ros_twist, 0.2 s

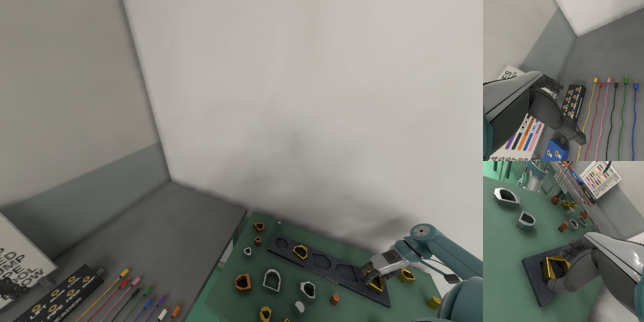R 169 -582 49, 0 -1 -100, 39 92 -1, 52, tips 16 12 124, 24 80 125, 6 80 125. L 409 341 257, 0 0 -100, -100 0 0, 96, tips 15 12 123, 21 -106 124, 4 -106 125. Base. Head -25 30. Camera 108 -38 690, 79 -36 -50, -42 -91 0

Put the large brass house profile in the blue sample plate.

right_twist: {linear: {x: 0.004, y: 0.000, z: -0.001}, angular: {x: 0.00, y: -0.01, z: 0.04}}
right_gripper: {position: 0.038}
right_thumb: {thumb_x: 0.000, thumb_y: 0.000, thumb_z: 0.000}
right_index: {index_x: 0.000, index_y: 0.000, index_z: 0.000}
right_middle: {middle_x: 0.000, middle_y: 0.000, middle_z: 0.000}
left_twist: {linear: {x: 0.000, y: 0.000, z: 0.000}, angular: {x: 0.00, y: 0.00, z: 0.00}}
left_gripper: {position: 0.096}
left_thumb: {thumb_x: 0.000, thumb_y: 0.000, thumb_z: 0.000}
left_index: {index_x: 0.000, index_y: 0.000, index_z: 0.000}
left_middle: {middle_x: 0.000, middle_y: 0.000, middle_z: 0.000}
cmd_vel: {linear: {x: 0.000, y: 0.000}, angular: {z: 0.00}}
head: {pan: 0.00, tilt: 0.00}
